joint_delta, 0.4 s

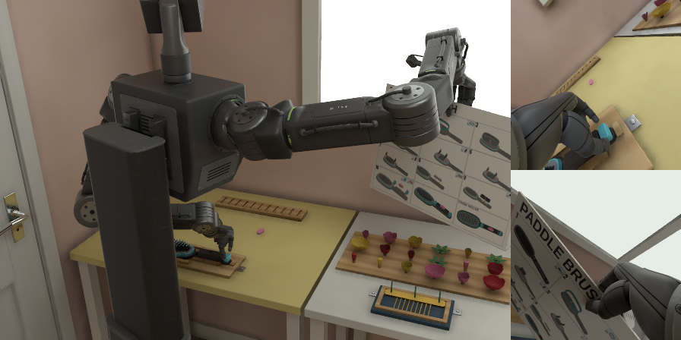R joints 121 70 -106 92 87 -68 23, 558 -403 1327, 0 0 -100, 100 0 0, 0, tips 12 30 105, 16 42 105, 4 41 103, -11 38 102, -23 41 92. L joints -29 14 -32 112 -41 -61 68, 280 125 852, 4 0 -100, -93 -36 -4, 17, tips 12 -18 104, 12 -60 105, 5 -36 62, -9 -34 55, -18 -33 50. Torso joints 915. Base. Camera -708 -958 1758, 66 64 -40, 68 -73 -4

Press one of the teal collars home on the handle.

R501500501501500499500500t500515494i500490496m500499499r501497499l500500500 L507507501513536483466490t500493500i500508500m500500500r500500501l500500500 B500500500
